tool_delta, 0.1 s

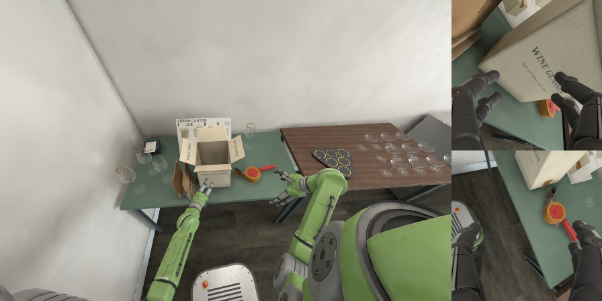R 242 646 348, -41 83 37, 30 -26 92, 126, tips 18 -74 147, 18 74 147, -18 74 147, -18 -74 147. L -121 793 430, 17 39 91, 55 -80 24, 78, tips 18 47 147, 18 -47 147, -18 -47 147, -18 47 147. Base. Head -10 48. Camera 949, 0 74 67, 100 0 0

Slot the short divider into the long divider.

R500500500 L483490523516489541501t500500500i500499500m500499500r500501500
